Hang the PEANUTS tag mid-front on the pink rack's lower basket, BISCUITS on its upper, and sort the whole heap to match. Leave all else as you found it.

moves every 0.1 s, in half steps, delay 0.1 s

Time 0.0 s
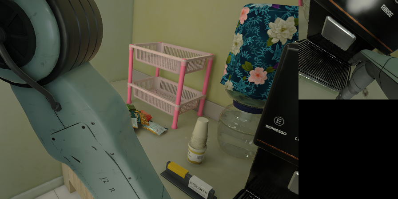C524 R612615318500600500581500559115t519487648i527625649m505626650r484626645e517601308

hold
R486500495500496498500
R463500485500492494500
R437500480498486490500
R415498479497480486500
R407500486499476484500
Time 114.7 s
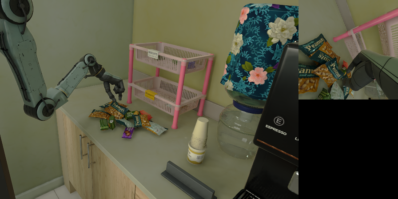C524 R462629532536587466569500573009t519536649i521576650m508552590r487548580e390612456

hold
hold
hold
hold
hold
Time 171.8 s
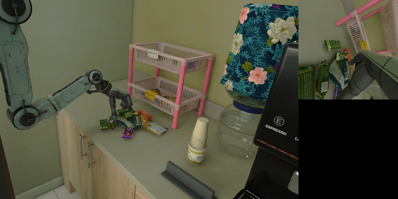C524 R476640508539587469562500578080t520487647i520620650m508552590r486549580e381613440

R504506500501498520500
R506506500501500522500
R506506500501500520500t499500500
R502506500501500516500
hold
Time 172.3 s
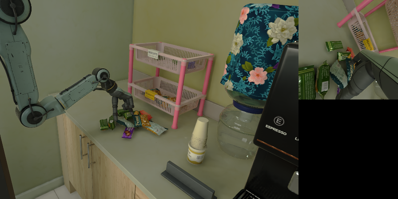C524 R476642508524592470561510579076t520491648i520621650m508552590r486549580e387613446

R500500500500500502500
R500500500
hold
R500506500t500503500i500498500
R500530500t500507500i500495500
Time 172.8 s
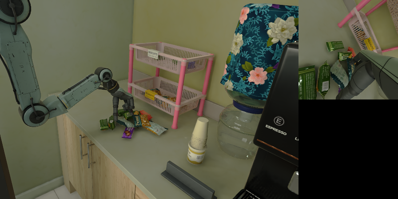C524 R476642508520593470560512579077t519491648i520621650m508552590r486549580e388613447

R500554500t500509500i500492500
R500552500t500510500i500491500
R500534500t500510500i500491500
R500516500t500511500i500490500
Rt500511500i500490500
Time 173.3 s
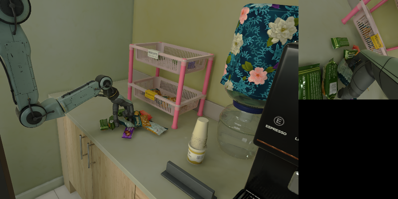C524 R476653508520593470560512579055t520506649i520607650m508552590r486549580e386613445

Rt500511500i500489500
Rt500511500i500489500
Rt500510500i500488500
Rt500509500i500488500
Rt500509500i500488500
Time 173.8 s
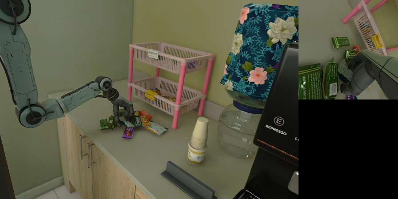C524 R476653508520593470560512579034t519520649i520594650m508552590r486549580e386613445

Rt500510500i501487500
Rt500510500i501487500
Rt500511500
Rt500512500i500496499
Rt501504499i502491498
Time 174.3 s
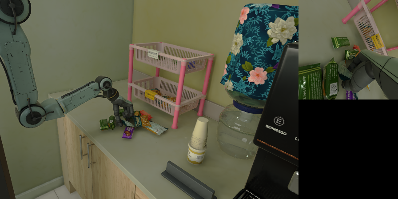C524 R476653508521593470560512579017t519531649i520580651m508552590r486549580e386613445

Rt501507498i502486497m500500497r500500497
R500498500t501509497i502482497m500499496r500500496
R500480500i502486497m500500496
R500458500t501508498m500500496r500500497
R500440500t501508498i502491497m500500496r500500497
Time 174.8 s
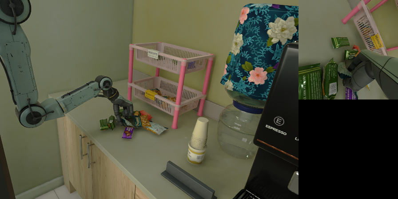C524 R476652508520593470560512579004t519537648i521570650m508552586r486549576e386613445

R500430500m500500496r500500497
R500436502m500500496r500501497
R500454500m500500496r500501497
R502476500t501506499m500500496r500501497
Rm500501497r500501497
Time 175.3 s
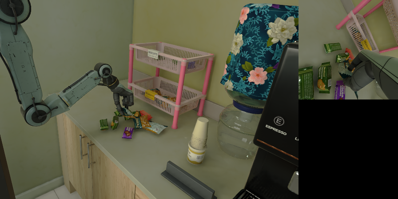C524 R476636508521593471560512579000t519540647i523567649m508552579r486550571e390613448

R500500500i500493498r500501497
Rm500501499r500501498
Rm500501499r500501499
Rt502504500i501495499
Rt501502500i500497499
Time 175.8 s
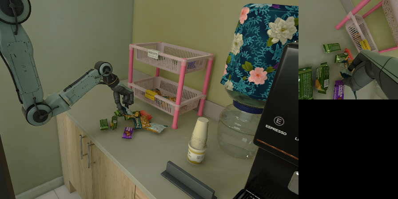C524 R476635508520593470560512579000t519541647i522566649m508554576r486551568e390613449

Rt501501500i500497500m500499502r500499502
Ri500498500m500499504r500499503
Rt501501500m500499505r500499504
Rm500500505r500499504
Rm500500504r500499504
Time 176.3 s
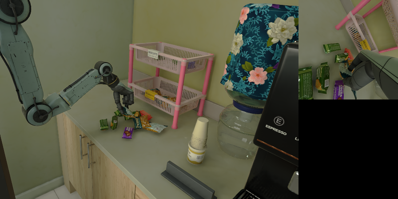C524 R476635508520593470560512579002t519539648i522568650m508553580r486550571e390613449

Rm500500504r500499503
Rt501501500i500498500r500499503
Rm500500503
Rr500500502
Rt501502500
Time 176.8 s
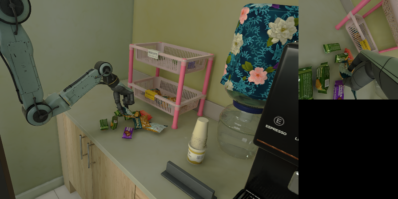C524 R476635508520593470560512579003t519538649i522568651m508553586r486549576e390613449

Rm500500501r500500501
Rr500500501
hold
Rt500503499i500497499
Rm500500501
hold
